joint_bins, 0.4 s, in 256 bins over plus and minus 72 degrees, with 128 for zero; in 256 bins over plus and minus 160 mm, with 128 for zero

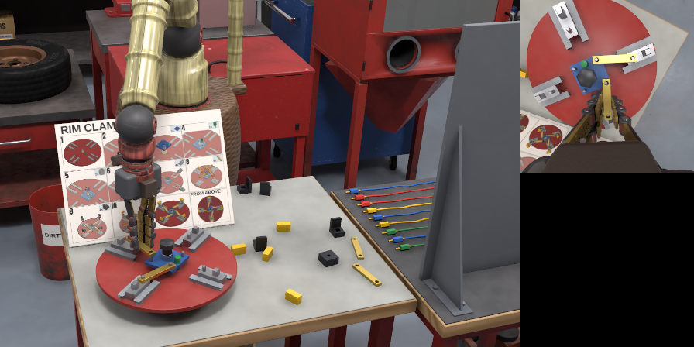R joints 26 29 29 77 0 44 -47, 618 -279 115, 1 0 -100, 36 -93 0, 15. Torso joints 312. Base. Camera 2006 -618 1041, -81 36 -47, 39 92 4

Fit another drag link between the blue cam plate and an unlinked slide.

128 128 128 128 128 128 128 14 128 128 128 128
